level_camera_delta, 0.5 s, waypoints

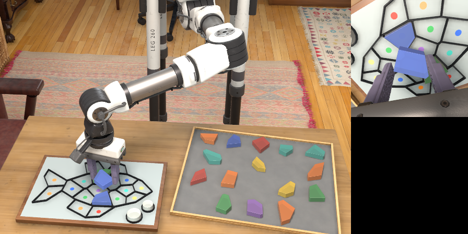R -181 872 916, 0 100 1, -95 0 31, 49. Base. Camera 946, 0 60 80, 100 0 0

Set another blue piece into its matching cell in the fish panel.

R414514510499487500491 B499500500
